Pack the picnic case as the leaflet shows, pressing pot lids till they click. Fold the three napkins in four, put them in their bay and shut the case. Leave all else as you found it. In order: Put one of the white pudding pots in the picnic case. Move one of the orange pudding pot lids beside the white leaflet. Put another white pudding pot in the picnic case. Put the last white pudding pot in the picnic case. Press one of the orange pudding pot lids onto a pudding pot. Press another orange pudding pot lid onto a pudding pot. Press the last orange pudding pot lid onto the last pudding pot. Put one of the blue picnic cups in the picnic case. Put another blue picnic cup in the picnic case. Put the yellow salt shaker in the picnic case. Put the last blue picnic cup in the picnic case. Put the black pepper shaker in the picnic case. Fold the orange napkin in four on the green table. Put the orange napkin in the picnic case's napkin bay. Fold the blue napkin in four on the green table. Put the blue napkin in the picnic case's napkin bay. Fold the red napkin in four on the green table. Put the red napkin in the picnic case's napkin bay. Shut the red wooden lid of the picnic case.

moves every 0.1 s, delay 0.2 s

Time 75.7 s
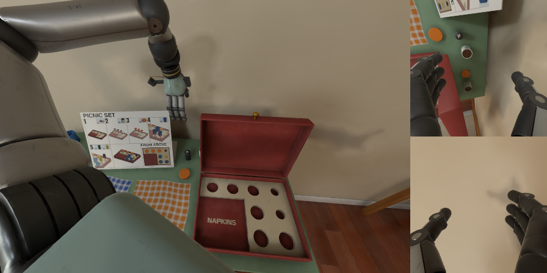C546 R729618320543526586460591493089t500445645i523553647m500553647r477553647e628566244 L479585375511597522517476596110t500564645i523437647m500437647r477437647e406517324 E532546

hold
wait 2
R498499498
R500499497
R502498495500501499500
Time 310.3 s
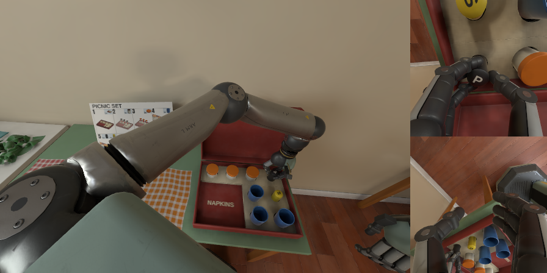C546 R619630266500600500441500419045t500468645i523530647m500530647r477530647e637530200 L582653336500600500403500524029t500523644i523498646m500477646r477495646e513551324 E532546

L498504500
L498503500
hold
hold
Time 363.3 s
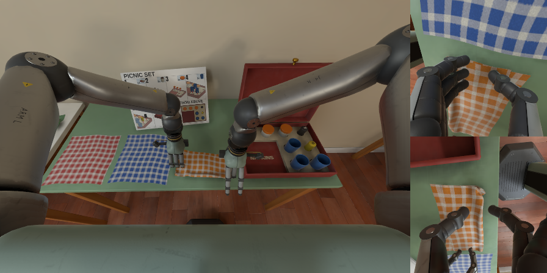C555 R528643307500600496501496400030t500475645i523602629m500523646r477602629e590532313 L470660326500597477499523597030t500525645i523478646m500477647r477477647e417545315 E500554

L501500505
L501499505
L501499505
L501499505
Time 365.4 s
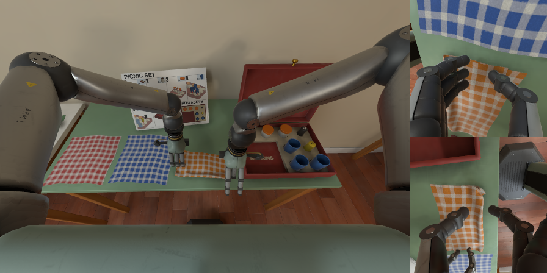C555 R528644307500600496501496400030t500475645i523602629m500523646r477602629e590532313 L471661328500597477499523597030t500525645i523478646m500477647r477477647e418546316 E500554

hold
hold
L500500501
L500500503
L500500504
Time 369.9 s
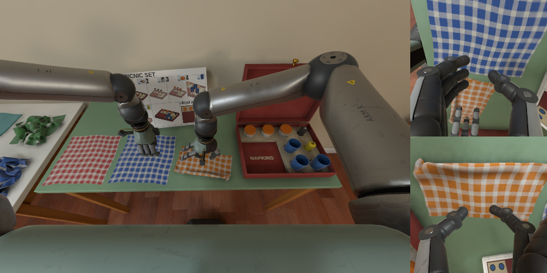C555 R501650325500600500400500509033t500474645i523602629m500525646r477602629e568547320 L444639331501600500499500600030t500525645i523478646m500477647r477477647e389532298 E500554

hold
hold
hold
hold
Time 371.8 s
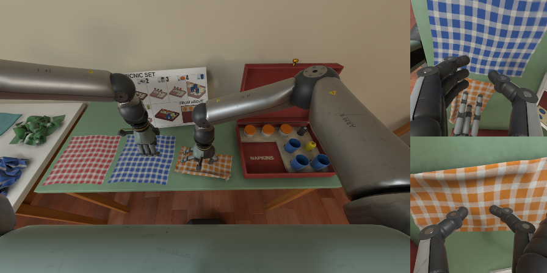C555 R501661324501600500401501514033t500474645i523602629m500525646r477602629e565555320 L444639331500600500499500600030t500525645i523478646m500477647r477477647e389532298 E500554

R501504499
R501504499
hold
hold
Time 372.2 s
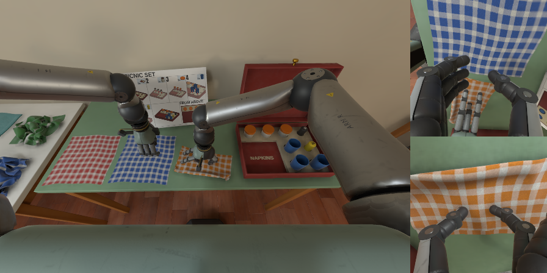C555 R501663324501600500401501514033t500474645i523602629m500525646r477602629e565556320 L444639331501600500499500600030t500525645i523478646m500477647r477477647e389532298 E500554

Rt500501500m500499500
Rt500505500m500496500
hold
Rm500496500
Rt500505500m500496500
Rm500496500
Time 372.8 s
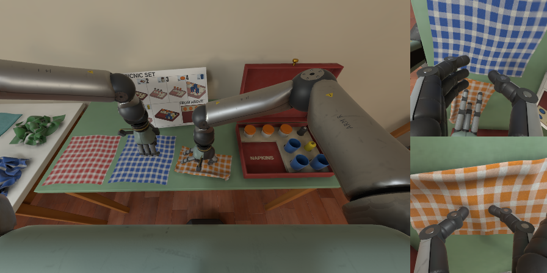C555 R501663324501600500401501514028t500477645i523602629m500522646r477602629e565556320 L444639332501600500499500600030t500525645i523478646m500477647r477477647e389532298 E500554

Rt500504500m500496500
Rt500504500m500496500
Rt500504500m500496500
Rt500504500m500496500
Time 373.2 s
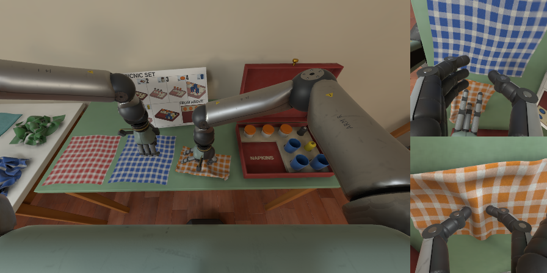C555 R501663324501600500401501514020t500480645i523602629m500518646r477602629e565556320 L444639332500600500499500600030t500525645i523478646m500477647r477477647e389532298 E500554

Rt500504500m500496500
Rt500504500m500496500
Rt500504500m500496500
Rt500504500m500496500
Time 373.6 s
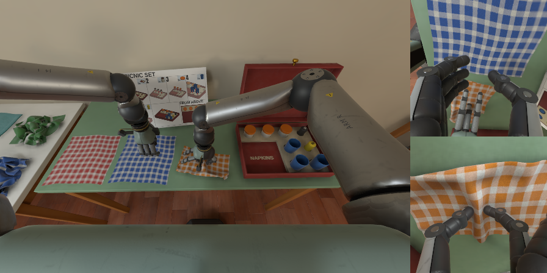C555 R501663324501600500401501514012t500484644i523602629m500514646r477602629e565556320 L444639332500600500499500600030t500525645i523478646m500477647r477477647e389532298 E500554

Rt500504500m500496500
Rt500504500m500496500
Rt500504500m500495500
Rt500504500m500496500
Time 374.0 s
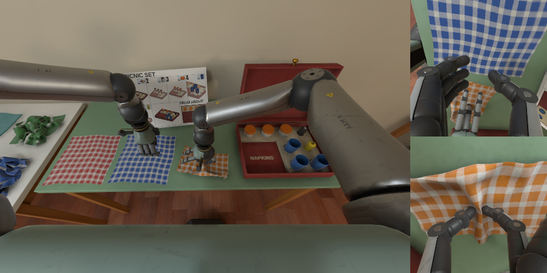C555 R501663324501600500401501514004t500488645i523602629m500510646r477602629e565556320 L444639332501600500499500600030t500525645i523478646m500477647r477477647e389532298 E500554

Rt500504500m500496500
Rt500505500m500495500
Rt500501500
Rt500503499m500495498
Rt500507497i500497502m500490496r500496503
Rt500510496i500495505m500486494r500494505
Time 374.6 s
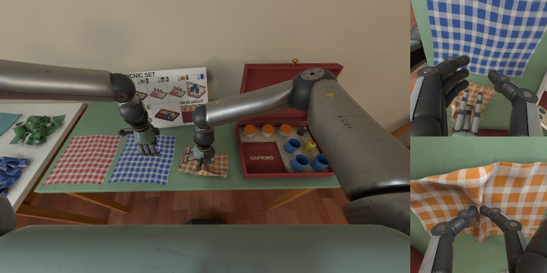C555 R500663324500600500401500514001t500490646i523602629m500508647r477602629e565556320 L444639332501600500499500600030t500525645i523478646m500477647r477477647e389532298 E500554

Ri500494505r500494505
Ri500494505r500494505
Ri500494505r500494505
Ri500493505r500493505
Ri500493504r500493504
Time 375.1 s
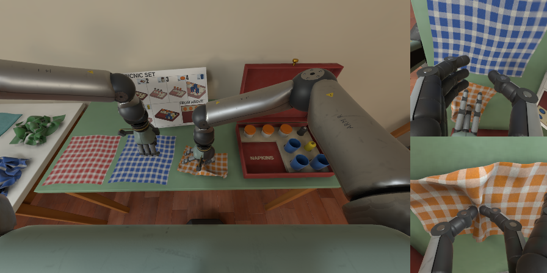C555 R500663324500600500401500514000t500490645i523596635m500508647r477595635e565556320 L444639332501600500499500600030t500525645i523478646m500477647r477477647e389532298 E500554

Ri500493504r500495503
R501498499i500493504r500494504
R501494499i500493504r500493504
R501491499i500493504r500494503
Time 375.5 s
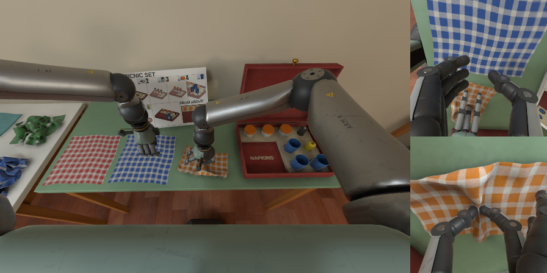C555 R501663324501600500401501514000t500490645i523588640m500508647r477588640e565556320 L444639332501600500499500600030t500525645i523478646m500477647r477477647e389532298 E500554

R501489498i500494503r500498501
R501489498r500498501
R501489499i500497501r500497501
R501490500i500498501r500498501 L501499499
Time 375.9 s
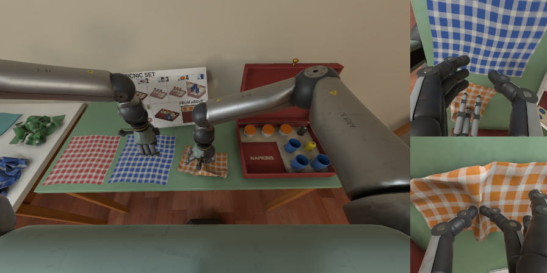C555 R501659324500600500401500514000t500490646i523580644m500508647r477582643e566553320 L445639331501600500499500600030t500525645i523478646m500477647r477477647e389532298 E500554

R501490499r500498501e500491501
R501490499r500498501
R500489499
R501490499r500499500
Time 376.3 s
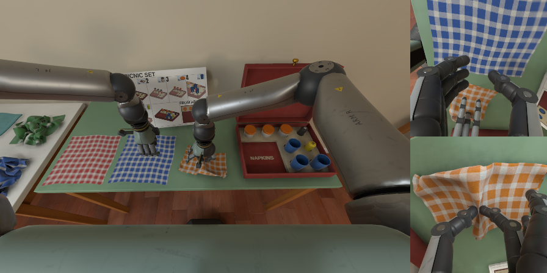C555 R501655324501600500401501514000t500490646i523578645m500508647r477580645e566549320 L445639331501600500499500600030t500525645i523478646m500477647r477477647e389532297 E500554

R501491499r500499500
R501494499
hold
hold
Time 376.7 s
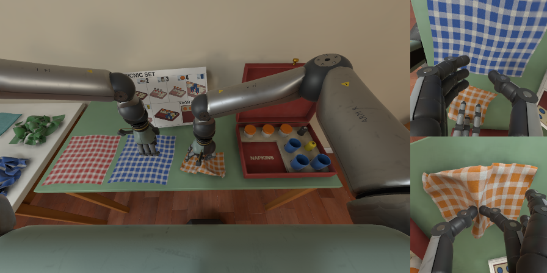C555 R501651324501600500401501515000t500490646i523578645m500508647r477578645e567547320 L445638331501600500499500600030t500525645i523478646m500477647r477477647e389532298 E500554

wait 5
R502494499500499501500
R503487500
R504484501500499500500
R505483501500498500500
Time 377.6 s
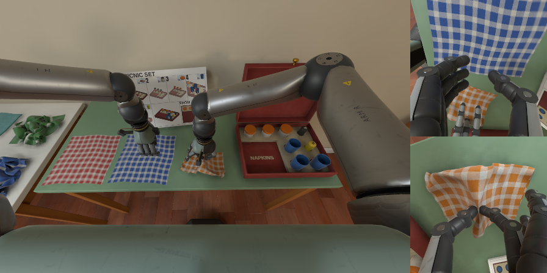C555 R501649324500600500401500514000t500490646i523578645m500508647r477577645e568546320 L445639331501600500499500600030t500525645i523478646m500477647r477477647e389532297 E500554

R504483500500498500500e501481498 L501499499
R504483501500498500500e499474497
R503483501
R504483500500498500500
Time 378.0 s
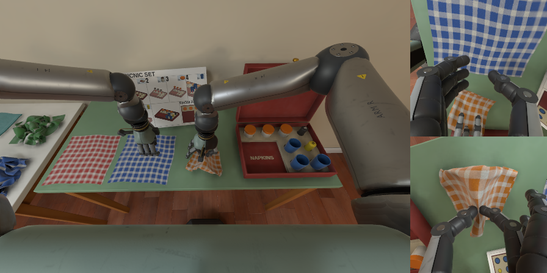C555 R502642324500600500401500511000t500490646i523578645m500508647r477577645e569538319 L445638331500600500499500600030t500525645i523478646m500477647r477477647e389532298 E500554

R504483500
R505483501500499500500
R505484501500498500500
R504483501500498500500
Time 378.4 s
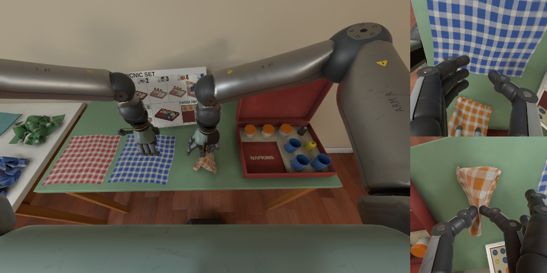C555 R504635325500600500400500509000t500490646i523578645m500508647r477577645e571533318 L445638331501600500499500600030t500525645i523478646m500477647r477477647e389532298 E500554

R503484500500498500500e502486497
R503488500e501485497
R503493500
R502498499
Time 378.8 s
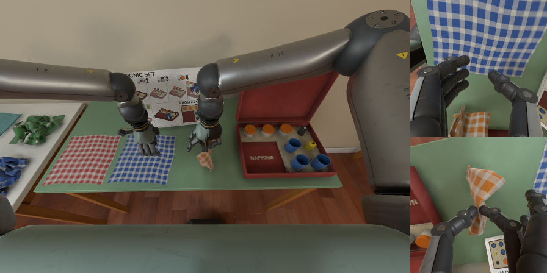C555 R505629326500600500400500506000t500490646i523578645m500508647r477577645e573527316 L445639331500600500499500600030t500525645i523478646m500477647r477477647e389532298 E500554

R501499499
hold
hold
hold
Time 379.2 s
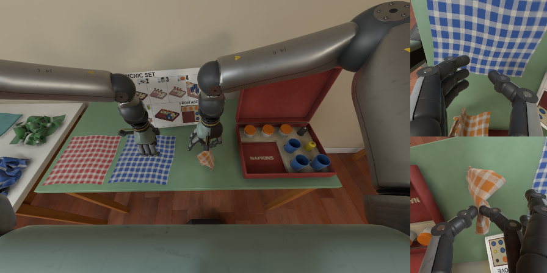C555 R506628326500600500400500506000t500490646i523578645m500508647r477577645e573527316 L445639331500600500499500600030t500525645i523478646m500477647r477477647e389532298 E500554

hold
hold
hold
hold
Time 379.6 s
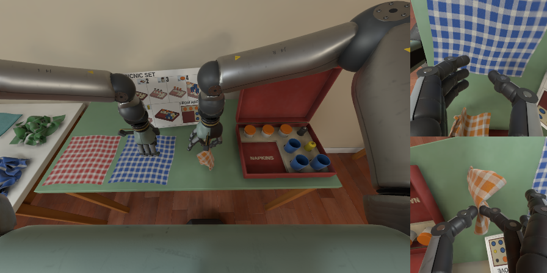C555 R505628326500600500400500506000t500490646i523578645m500508647r477577645e573527316 L445639331500600500499500600030t500525645i523478646m500477647r477477647e389532298 E500554

hold
hold
hold
hold
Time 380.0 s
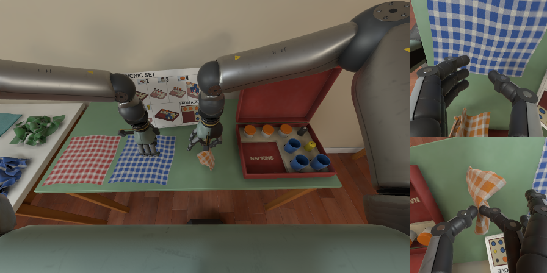C555 R505628326500600500400500506000t500490646i523578645m500508647r477577645e573527316 L445639331500600500499500600030t500525645i523478646m500477647r477477647e389532298 E500554

hold
hold
hold
hold
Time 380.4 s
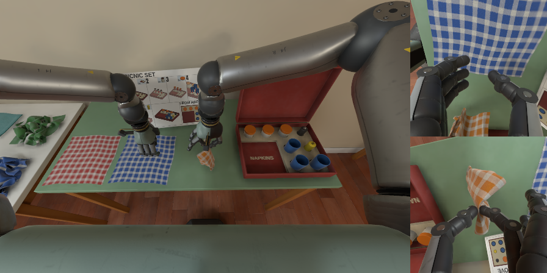C555 R505628326500600500400500506000t500490646i523578645m500508647r477577645e573527316 L445639331500600500499500600030t500525645i523478646m500477647r477477647e389532298 E500554

hold
hold
hold
hold
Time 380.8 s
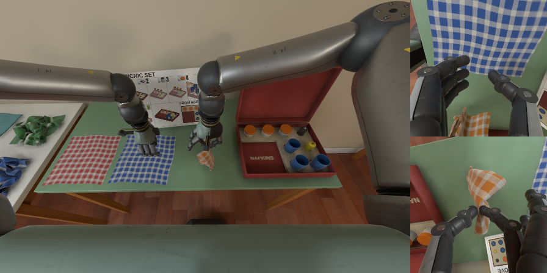C555 R505628326500600500400500506000t500490646i523578645m500508647r477577645e573527316 L445639331500600500499500600030t500525645i523478646m500477647r477477647e389532298 E500554

hold
hold
hold
R507497499
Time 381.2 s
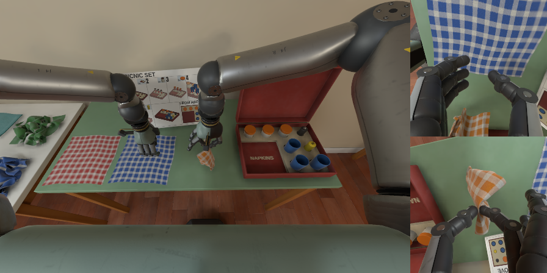C555 R505628326500600500400500506000t500490646i523578645m500508647r477577645e573527316 L445639331500600500499500600030t500525645i523478646m500477647r477477647e389532298 E500554

R514495499
R520493499
R524491499500499500500
R526490499
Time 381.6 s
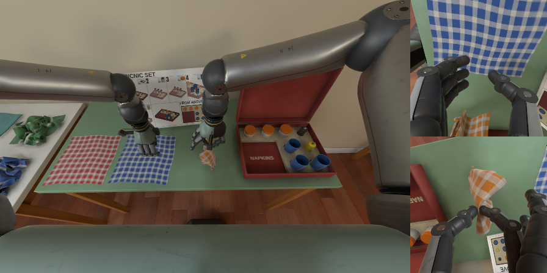C555 R511626326500600500400500506000t500490646i523578645m500508647r477577645e578526315 L445639331501600500499500600030t500525645i523478646m500477647r477477647e389532298 E500554

R527490499
R526491499500499500500e522493490
R526491499e521493489
R526491499e522495489
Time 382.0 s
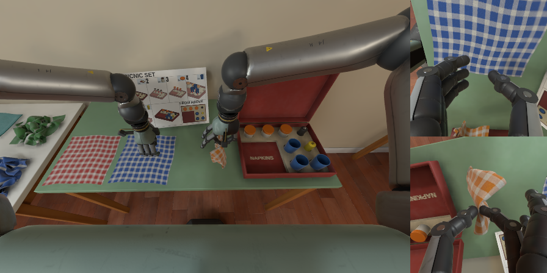C555 R522622326500600500400500505000t500490646i523578645m500508647r477577645e589523311 L444639331500600500499500600030t500525645i523478646m500477647r477477647e388532298 E500554

R526492499
R526494499
R528496498
R527498499
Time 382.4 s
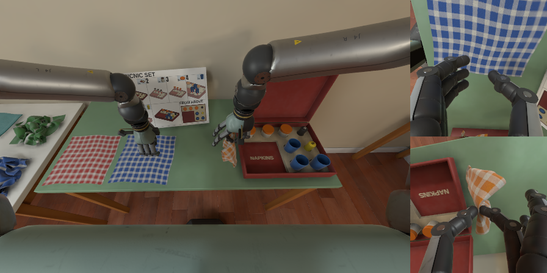C555 R533619327500600500400500504000t500490646i523578645m500508647r477577645e599522306 L445639332500600500499500600030t500525645i523478646m500477647r477477647e388532298 E500554

R527499499500500499500
R528499499
R528499499e520500486
R526500499e519501486
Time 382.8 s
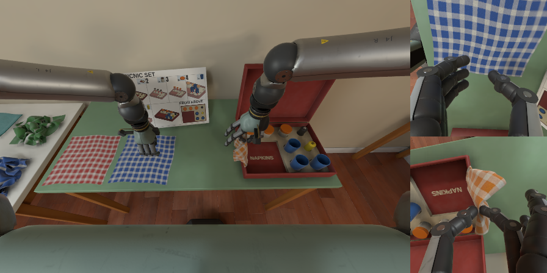C555 R545618327500600500400500504000t500490646i523578645m500508647r477577645e609523300 L444639332500600500499500600030t500525645i523478646m500477647r477477647e388532298 E500554

R524502499e516503488
R519505499
R512509499
R507512499
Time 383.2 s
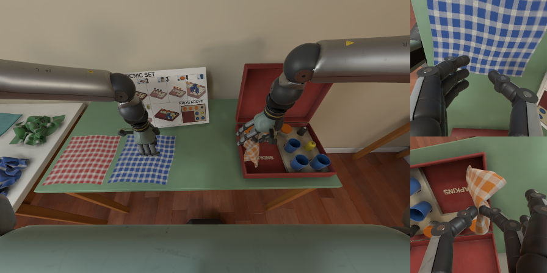C555 R555620327500600500400500504000t500490646i523578645m500508647r477577645e616524294 L444639332500600500499500600030t500525645i523478646m500477647r477477647e388532298 E500554

R505513499
R504514499
R504514499
R505513500
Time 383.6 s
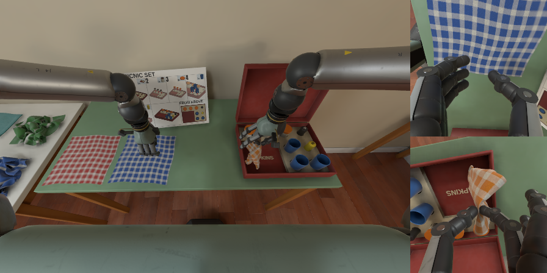C555 R558626327500600499400500504000t500490646i523578645m500508647r477577645e618527294 L444639332500600500499500600030t500525645i523478646m500477647r477477647e388532298 E500554

R506512499501500501500
R507511500
R508510500500500502500
R509509501
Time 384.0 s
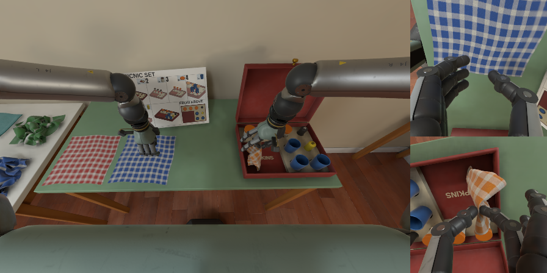C555 R560631327499600500400499504000t500490646i523578645m500508647r477577645e620531294 L444639332500600500499500600030t500525645i523478646m500477647r477477647e388532298 E500554

R509508501500500502500
R509508501
R509509500501500502500
R509509500
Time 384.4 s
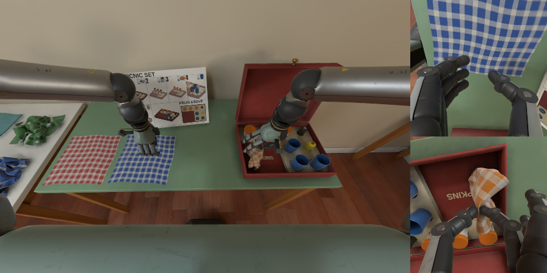C555 R564636328496600500400496504000t500490646i523578645m500508647r477577645e623534291 L444639332500600500499500600030t500525645i523478646m500477647r477477647e388532298 E500554

R510508501500500502500
R509508501e503503497
R509508501500500502500
R509507501
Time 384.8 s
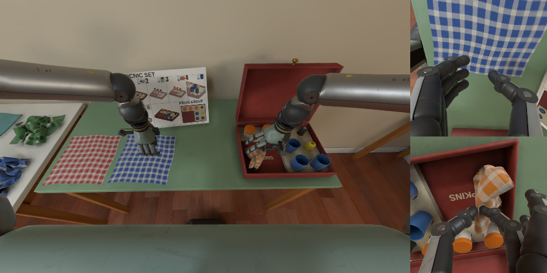C555 R568640329493600500400493504000t500490646i523578645m500508647r477577645e626536289 L444639332500600500499500600030t500525645i523478646m500477647r477477647e388532298 E500554

R507506500500500501500
R504504499
hold
hold
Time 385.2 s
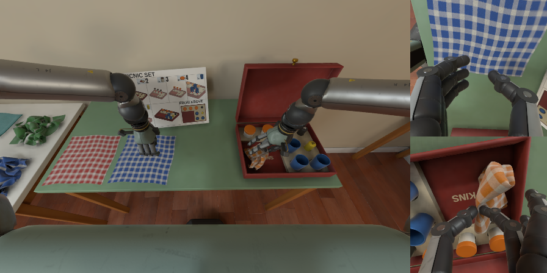C555 R571643329492600500400492504000t500490646i523578645m500508647r477577645e628538287 L444639332500600500499500600030t500525645i523478646m500477647r477477647e388532298 E500554

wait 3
R499499500
hold
R499499499
hold
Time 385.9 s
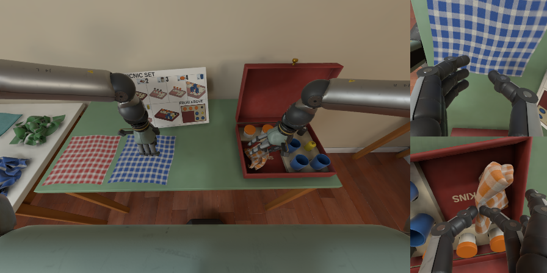C555 R571643330492600500400492504000t500490646i523578645m500508647r477577645e628538287 L444639332500600500499500600030t500525645i523478646m500477647r477477647e388532298 E500554

hold
R503502500500500501500
R507506500500500502500
R509508500
R510508500501500502500
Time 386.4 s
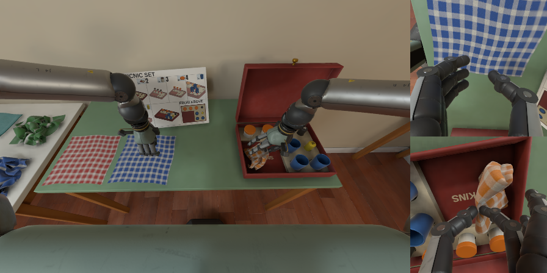C555 R572644330490600499401490504000t500490646i523578645m500508647r477577645e629539286 L444639332500600500499500600030t500525645i523478646m500477647r477477647e388532298 E500554

R510508500
R509508500500500502500
R508508501e503510497
R509509501500500501500e503512497
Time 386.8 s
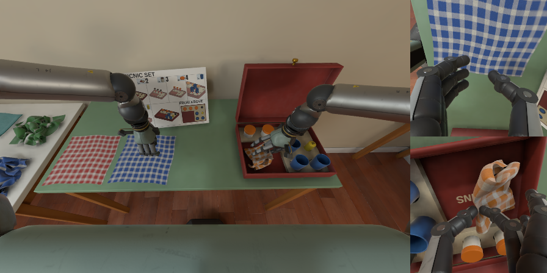C555 R576647330488599500401488504000t500490646i523578645m500508647r477577645e631542283 L444639332500600500499500600030t500525645i523478646m500477647r477477647e388532298 E500554

R509509500500500501500
R509508500501500502500
R508509499
R507509499500500501500
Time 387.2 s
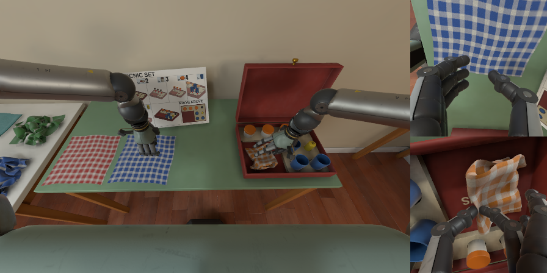C555 R579652331486599500401486504000t500490646i523578645m500508647r477577645e633545281 L444639332500600500499500600030t500525645i523478646m500477647r477477647e388532298 E500554

R508509500500500501500
R508508500500500501500
R506507499
R505506499
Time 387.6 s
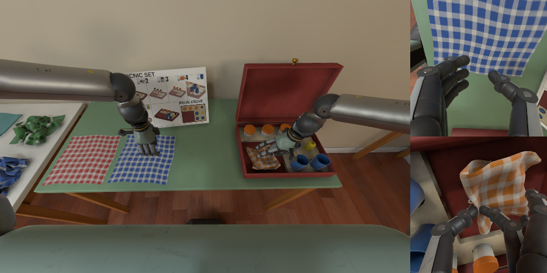C555 R583656331484599500401484504000t500490646i523578645m500508647r477577645e634547280 L444639332500600500499500600030t500525645i523478646m500477647r477477647e388532298 E500554

R504506499
R504505499
R503503499
hold
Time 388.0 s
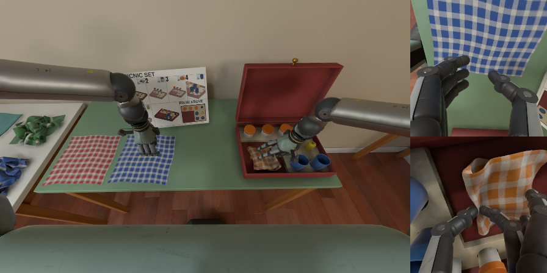C555 R585659331483599500401483504000t500490646i523578645m500508647r477577645e634549279 L444639332500600500499500600030t500525645i523478646m500477647r477477647e388532298 E500554

R499499499
hold
Rm500487494
R500499499t500504497i500506497m500493496r500507497
R501499499500500501500t500495499i500514492m500504498r500516491
Rt500488499i500523485m500512499
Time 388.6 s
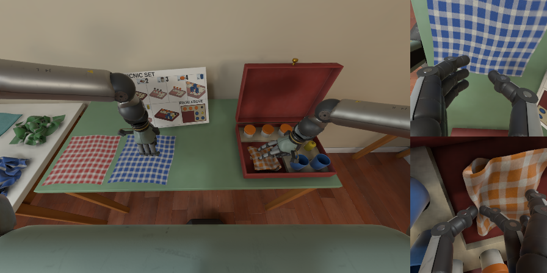C555 R586660331483599500401483504000t500490646i523578645m500508647r477578645e634549279 L444639332500600500499500600030t500525645i523478646m500477647r477477647e388532298 E500554

R501499499t500487500m500514500r500516490
R501499499i500512491m500511501r500512491
R501499499t500495500i500505495r500510492
R501499499
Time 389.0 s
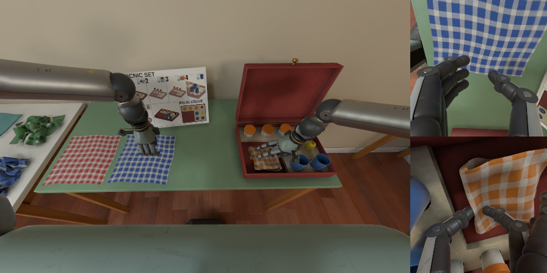C555 R586660331482598500402482504020t500481645i523599632m500518646r477595635e635549279 L444639332500600500499500600030t500525645i523478646m500477647r477477647e388532298 E500554

R501499499
R501499499r500501499
R501499499i500500501
R501499499i500501500
